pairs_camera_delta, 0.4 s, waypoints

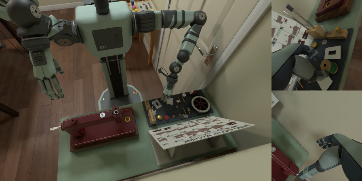R -246 -24 453, 0 53 85, 24 82 -51, 81, tips 13 -10 103, 18 89 104, 3 90 105, -11 90 102. L 186 39 899, -2 54 84, 30 -80 52, 38, tips 13 -14 104, 20 -64 105, 5 -64 105, -8 -34 55. Base. Camera 849, 0 -53 -85

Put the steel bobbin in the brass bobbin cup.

R: position x=+0 y=-1 z=+0 rotation rx=-0.1 ry=+0.0 rz=+0.0 | L: position x=+0 y=+0 z=+0 grip=+14 thumb thumb_x=+0 thumb_y=+20 thumb_z=+0 index index_x=-5 index_y=-21 index_z=+0 middle middle_x=-1 middle_y=+25 middle_z=-27 ring ring_x=+0 ring_y=+0 ring_z=+0 | base forward=+0 left=+0 turn_left=+0.0
